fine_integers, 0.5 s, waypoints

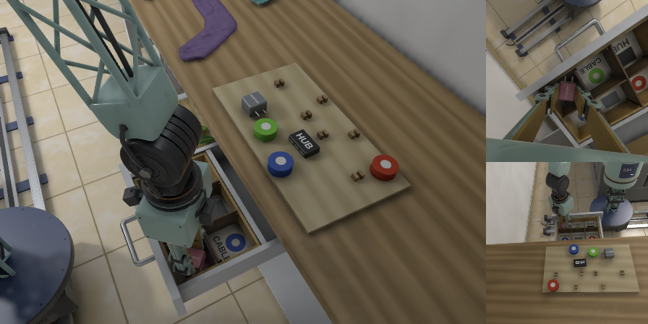R 559 -510 46, 0 0 -100, 67 74 0, 41. Base. Camera 495 -850 755, 30 55 -78, 88 -47 0
55895,-51027,4574,11275,29283,56,4114,0,0,0

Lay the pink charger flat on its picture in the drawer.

55895,-51027,4174,11262,29257,33,5642,7,-18,0
